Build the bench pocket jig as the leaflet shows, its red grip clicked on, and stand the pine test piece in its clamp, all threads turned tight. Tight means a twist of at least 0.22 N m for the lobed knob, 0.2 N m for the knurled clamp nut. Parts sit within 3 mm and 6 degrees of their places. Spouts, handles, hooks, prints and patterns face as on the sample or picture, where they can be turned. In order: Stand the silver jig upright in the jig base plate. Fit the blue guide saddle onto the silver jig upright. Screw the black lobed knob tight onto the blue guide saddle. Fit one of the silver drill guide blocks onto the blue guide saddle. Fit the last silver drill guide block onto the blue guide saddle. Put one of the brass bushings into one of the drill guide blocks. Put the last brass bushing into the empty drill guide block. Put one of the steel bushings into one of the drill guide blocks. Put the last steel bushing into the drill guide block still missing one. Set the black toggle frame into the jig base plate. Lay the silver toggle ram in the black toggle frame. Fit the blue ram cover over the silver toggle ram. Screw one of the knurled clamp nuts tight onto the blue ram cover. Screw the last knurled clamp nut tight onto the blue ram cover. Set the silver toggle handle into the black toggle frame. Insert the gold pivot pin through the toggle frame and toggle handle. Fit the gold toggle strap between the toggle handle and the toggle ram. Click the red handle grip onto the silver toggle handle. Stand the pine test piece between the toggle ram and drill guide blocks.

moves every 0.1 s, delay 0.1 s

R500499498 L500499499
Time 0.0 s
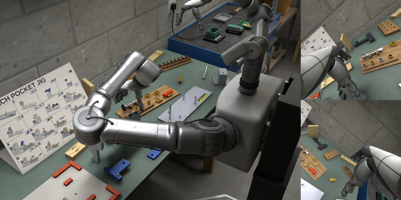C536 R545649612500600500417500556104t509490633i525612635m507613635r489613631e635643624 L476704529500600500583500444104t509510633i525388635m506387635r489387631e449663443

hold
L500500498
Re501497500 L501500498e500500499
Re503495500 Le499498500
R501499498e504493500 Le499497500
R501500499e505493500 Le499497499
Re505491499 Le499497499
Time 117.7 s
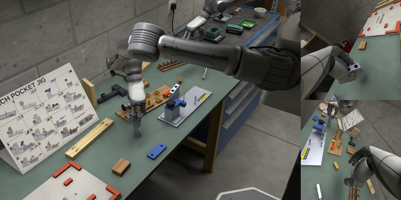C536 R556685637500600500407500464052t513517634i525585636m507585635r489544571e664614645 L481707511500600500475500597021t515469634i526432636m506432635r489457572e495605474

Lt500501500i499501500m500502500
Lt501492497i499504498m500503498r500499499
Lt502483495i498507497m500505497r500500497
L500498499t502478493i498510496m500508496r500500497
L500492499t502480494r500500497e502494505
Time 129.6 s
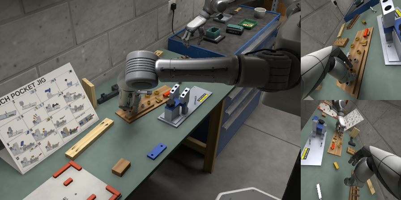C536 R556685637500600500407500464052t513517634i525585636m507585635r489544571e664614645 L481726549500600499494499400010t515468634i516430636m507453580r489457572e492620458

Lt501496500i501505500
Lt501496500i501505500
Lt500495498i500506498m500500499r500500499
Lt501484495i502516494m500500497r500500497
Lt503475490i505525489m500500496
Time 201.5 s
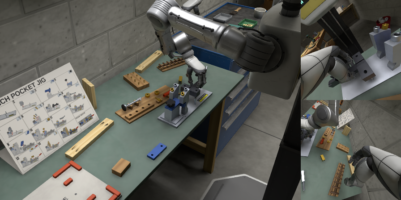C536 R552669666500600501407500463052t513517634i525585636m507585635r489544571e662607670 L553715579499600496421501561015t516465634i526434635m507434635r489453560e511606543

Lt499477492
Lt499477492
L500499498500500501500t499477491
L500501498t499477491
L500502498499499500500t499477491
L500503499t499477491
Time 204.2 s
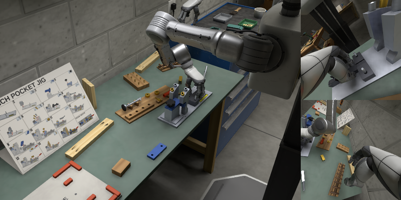C536 R552669666500600501407500463052t513517634i525585636m507585635r489544571e661607670 L553729579498600496421501561015t516465634i525435635m507435635r489453560e510622542

Lt498477491
Lt498477491
L500500499t499485495i499508497m499507497
Lt500496499i500502499m500502499
Lt500501500i500499500m500499500
hold
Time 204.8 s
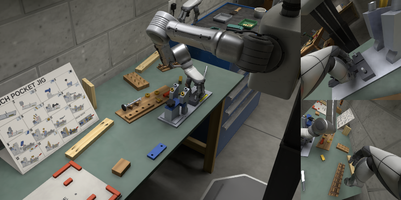C536 R552669666500600501407500463052t513517634i525585636m507585635r489544571e661607670 L553729579498600496421501561016t516466634i526434635m507434635r489453560e510622542

Lt500501500i500499500m500499500
Lm500499500
L501499498t499503500i500497500m500496500
Lt499506500i500494500m500494500r500502504
Lt499505500i500495500r500503507
Lt500502500r500503507
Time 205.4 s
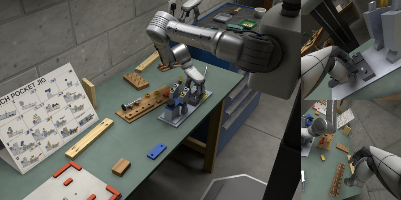C536 R552669666500600501407500463052t513517634i525585636m507585635r489544571e661607670 L553729579498600496421501561025t515470634i526429635m507429636r489454561e510622543

Lr500501506
Lr500500504
L500498499
L500493499
L501486499r500500501
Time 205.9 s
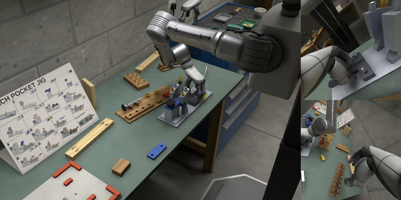C536 R552669666500600501407500463052t513517634i525585636m507585635r489544571e661607670 L553729579498600496421501561030t515472634i526427635m507426636r489456570e510622543

L501478499
L500475498
L500479498
L501486499
L500492499
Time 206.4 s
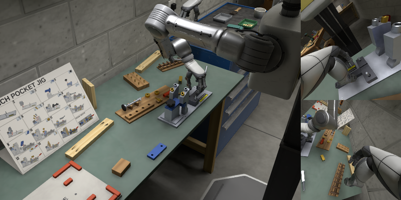C536 R552669666500600501407500463052t513517634i525585636m507585635r489544571e661607670 L553720579498600496421500561030t515472634i526427635m507426636r489456571e509614541

hold
hold
hold
Lt500502501i500496501m499502499
Lt498511502i498486503m499513490
Lt496524502i496473502m499526470
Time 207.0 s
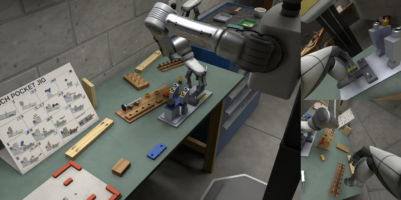C536 R552669666500600501407500463052t513517634i525585636m507585635r489544571e661607670 L553718579498600496421501561030t515473634i526426635m507427635r489456571e509613541

Lt495532499i493469499m500522457
Lt496526497i493477496m501511460
Lm501502481
Li497496499m500502493
Lm500500496
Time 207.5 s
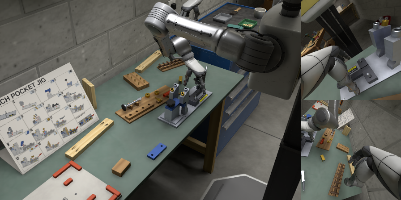C536 R552669666500600501407500463052t513517634i525585636m507585635r489544571e661607670 L553718579498600496421501561071t509508634i517389635m507453585r489456571e509613541

Lm500499496
Lt500498500i500501500
R504500503 L494498499t501494501i500503501
R508502509 L484497501500501500500t501492500i500505500
R515504520 L469495503500502499500t502490500i500507500
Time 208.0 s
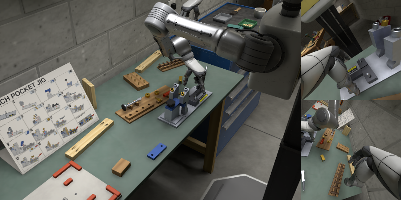C536 R553669667500600501407500463052t513517634i525585636m507585635r489544571e662607670 L552717579498600496421501561068t509507634i516392636m507453581r489456571e509613541

R521507530 L456493504500502499500t502490500i500509499
R525512536 L447492503500502499500t502490500i500510499
R526515538 L444493501500503499500t502490500i500510500
R524520534500500500500 L444494497500503499500t502489500i500510500
R521526529e500509501 L444495493500503500500t502489500i500510500
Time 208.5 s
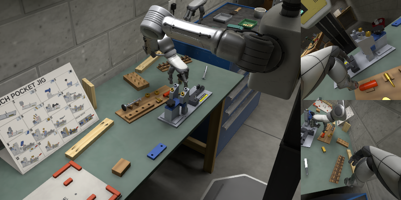C536 R563674683500600500407500463052t513517634i525585636m507585635r489544571e668608669 L529714581500600496423503564045t512491634i516407635m507453581r489456571e504614535

R516524521 L444497488500503500500t502490500i500510500
R510517513 L445499484500504499500t501491500i500510500
R505509506e496506501 L446500481t501493500i500511500e493519489
Re496503501 L447501478500503500500t501494500i500511500
L449503473500503500500t501493500i500504500
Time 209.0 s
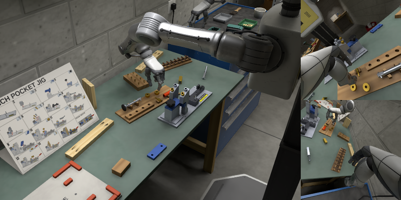C536 R570685694500600500407500463052t513517634i525585636m507585635r489544571e669612669 L500713575503600496427505568022t514476634i516423635m507453581r489456571e500619528

L451504470500504500500t501493500i500504500
R501499498 L454505468499503500500t500498500i500503500
L458506467499503500500t501497500
L466505471500503500500t500497499i500505499m500500499
L477503479t500501500i499500500m500500499
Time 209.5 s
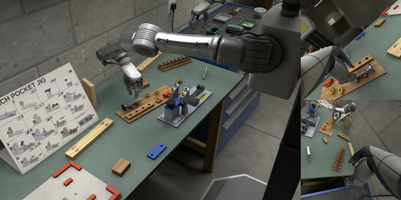C536 R570685694500600500407500463052t513517634i525585636m507585635r489544571e669611669 L477715562504600495430506571012t515469634i517430635m507453580r489456571e496627521

L488502488t500500501i499500500m500499500
L496501494t500493499i501507498m500500499r500500499
Lt500501500i500500501m500501500r500501500
Lt500501500i500498500m500500501
Li499496501m500500501
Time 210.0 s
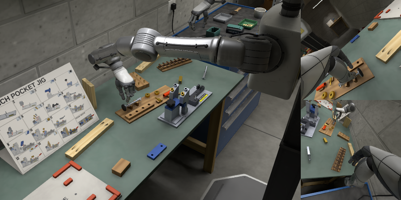C536 R570685694500600500407500463052t513517634i525585636m507585635r489544571e669611669 L468717555505600495432506573004t516465633i517435635m507453579r489456571e495629519

L502503498
L503510498501501501500r500499500
L503516498
L502519498
L501518498
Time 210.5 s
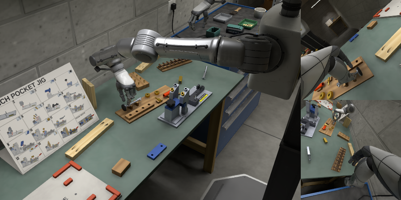C536 R570685694500600500407500463052t513517634i525585636m507585635r489544571e669611669 L468721555503600496433505574009t516468634i516432636m507453580r489456571e496631519

L501515498
L501510498
hold
hold
hold
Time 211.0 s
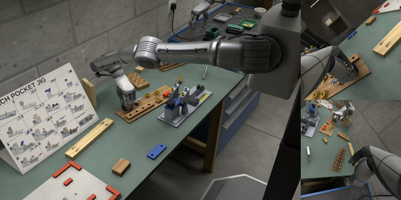C536 R570685694500600500407500463052t513517634i525585636m507585635r489544571e669611669 L468728555504600496432505574009t516468634i516432636m507453580r489456571e498638521

hold
Lt500498500i500503500
Lt501496500i501506500
hold
Lt501496500i501506500
Lt500497500i500506500
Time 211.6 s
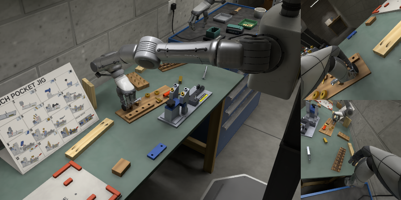C536 R570685694500600500407500463052t513517634i525585636m507585635r489544571e669611669 L468728555503600496433505574003t516464634i517437636m507453580r489456571e498638521

Lt500497501i500506500
Lt501497500i501506499
Lt500498500i501504499
Lt501489496i502511496m500500498r500500498
Lt502481493i503519492m500500496r500500497
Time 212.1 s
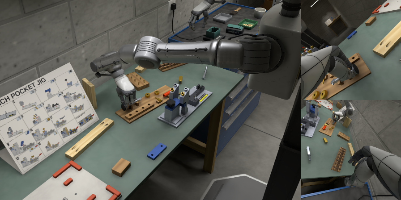C536 R570685694500600500407500463052t513517634i525585636m507585635r489544571e669611669 L468728555503600496432505574000t516462635i518442636m507453580r489456571e498638521

L502497498t502477491i504522490r500500497
L502492498t502478491i504522490m500500497r500500497
L501485498t502478491i504522490m500500497r500500497
L501477497t502478491m500500497r500500497
L501473498t502480492i504519491m500500497r500500497
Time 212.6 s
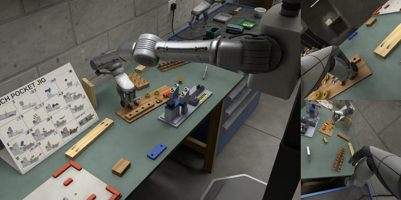C536 R570685694500600500407500463052t513517634i525585636m507585635r489544571e669611669 L468724555503600496432505574000t517457633i519448634m507453575r489456566e497635520

L501476498t502479491i504521490m500500497r500499497
L501483498t502479491m500500497r500499497
L501491498t502479491m500500497r500499497
Lt502478491m500499497r500499498
Lt502478491
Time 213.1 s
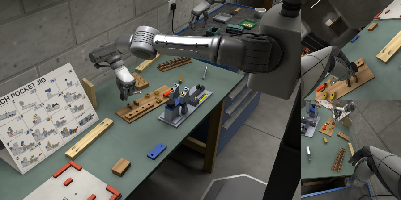C536 R570685694500600500407500463052t513517634i525585636m507585635r489544571e669611669 L468715555503600496433505574000t517457633i518448635m507453570r489455561e495627518

Lt502478491m500499498r500499499
Lt502478491
Lt502478491
Lt502478491 B496504500
Lt502478490i504522489 B485513500
Lt502478490 B473524499
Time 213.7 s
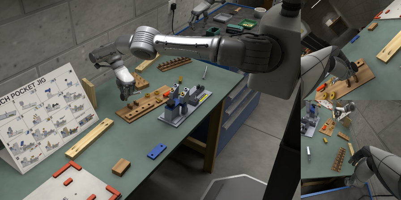C536 R570686694500600500407500463052t513517634i525585636m507585635r489544571e669611668 L468716555503600496432505574000t517457633i518447635m507452567r489454560e495627517

Lt502478490 B465531499
Lt502478490 B462533499
Lt502478491 B465530500
Lt502478491 B475522500
Lt502478490 B489510500
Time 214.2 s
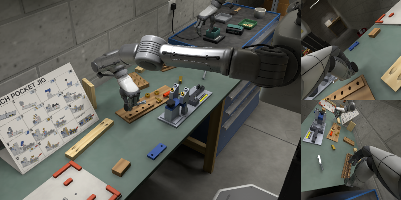C536 R577684670500600501407500464052t513517634i525585636m507585635r489544571e676611646 L475715531503600497433505574000t518456633i519447635m507452567r489454560e500626495

Lt502478490
Lt502478490
Lt502478490
Lt503478490
Lt503478490
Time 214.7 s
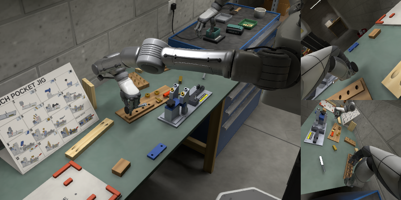C536 R577687670500600500407500464052t513517634i525585636m507585635r489544571e676612643 L475716531504600495433506574000t518456633i519447635m507452567r489454560e502627493

Lt503478490
Lt503478490
Lt503478490
Lt503478490
Lt503478490
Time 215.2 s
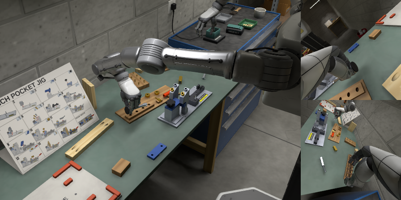C536 R578685668500600500407500464052t513517634i525585636m507585635r489544571e676612643 L475716529503600496433505574000t518456633i519447635m507452567r489454560e501627492

L503494499t503478490
L506487504500499500500t503478490
L511476513500498499500t503478490
L518463523499497498500t503478490
L525454529499496498500t503478490
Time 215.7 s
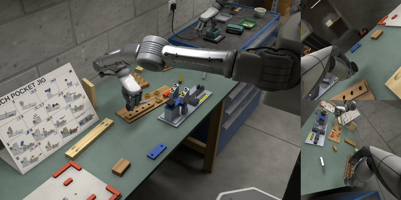C536 R578685668500600500407500464052t513517634i525585636m507585635r489544571e676611643 L477711532504600496432506573000t518456633i519447635m507452567r489454560e502624493

L531451532499496498500t503478490
L537456533499496497500t503478490
L544464534499495497500t503478491
L551474534499495497500t503478491
L556484532499495497500t503478490e514495523
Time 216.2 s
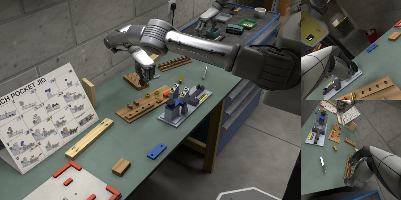C536 R578685668500600500407500464052t513517634i525585636m507585635r489544571e676611643 L495689550507600494427510567000t518456633i519447635m507452567r489454560e506612501

L559492530498496497500t503478490e516500524
L561500528498495497500t503478490e517504525
L561511525499495497500t503478490
L557525519499495497500t503478490
L548539509499494496500t503478490
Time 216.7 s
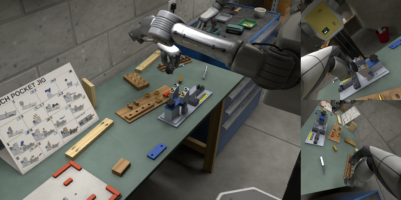C536 R578685668500600500407500464052t513517634i525585636m507585635r489544571e676611643 L525686567512599491422515561000t518456633i519447635m507452567r489454560e513610512

L533553497499494496500t503478490
L520560488499495497500t503478490
L511560484500496498500t503478490
L507551485500497499500t504478490
L504536489500498499500t504478490
